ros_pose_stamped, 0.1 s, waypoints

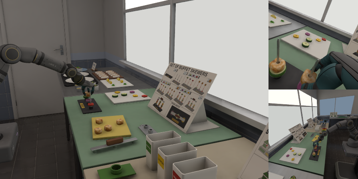R 575 273 80, 0 43 -91, 100 0 -1, 16, tips 13 18 105, 13 56 106, 6 37 57. Base. Camera 367 -1153 473, 32 91 -25, 94 -34 -1
pose: {position: {x: 0.5750, y: 0.2726, z: 0.0803}, orientation: {x: -0.691, y: -0.689, z: -0.152, w: 0.156}}
gripper: {position: 0.0161}
thumb: {thumb_x: 0.0130, thumb_y: 0.0178, thumb_z: 0.1050}
index: {index_x: 0.0129, index_y: 0.0563, index_z: 0.1057}
middle: {middle_x: 0.0058, middle_y: 0.0367, middle_z: 0.0571}
base: {forward: 0.0000, left: 0.0000, turn_left: 0.000}

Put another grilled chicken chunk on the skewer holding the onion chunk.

pose: {position: {x: 0.5749, y: 0.2721, z: 0.0607}, orientation: {x: -0.691, y: -0.689, z: -0.153, w: 0.155}}
gripper: {position: 0.0130}
thumb: {thumb_x: 0.0130, thumb_y: 0.0188, thumb_z: 0.1050}
index: {index_x: 0.0129, index_y: 0.0553, index_z: 0.1057}
middle: {middle_x: 0.0058, middle_y: 0.0367, middle_z: 0.0575}
